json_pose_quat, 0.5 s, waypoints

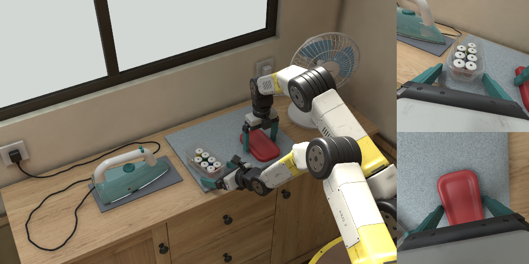R 524 -623 33, 0 0 -100, -71 -71 0, 110. L 635 -421 39, 73 -45 -50, -53 -85 -1, 110. Camera 292 741 1266, 25 -72 -65, -95 -30 -4
{"right": {"position": [0.524, -0.623, 0.033], "rotation": [0.000, -0.924, 0.383, 0.001], "gripper": 0.110}, "left": {"position": [0.635, -0.421, 0.039], "rotation": [0.135, 0.833, -0.240, 0.480], "gripper": 0.110}}

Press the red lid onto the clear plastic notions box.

{"right": {"position": [0.524, -0.623, 0.031], "gripper": 0.070}, "left": {"position": [0.637, -0.422, 0.038], "rotation": [0.135, 0.833, -0.240, 0.479], "gripper": 0.070}}
